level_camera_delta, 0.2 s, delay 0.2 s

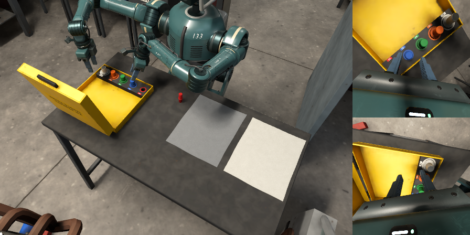R -400 923 1000, 8 100 -4, 15 3 99, 46. L -205 947 971, -40 92 -5, -14 0 99, 46. Base. Camera 1046, 0 80 60, 100 0 0

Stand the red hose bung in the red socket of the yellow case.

R500500500 L601500461504494479500 B500500500
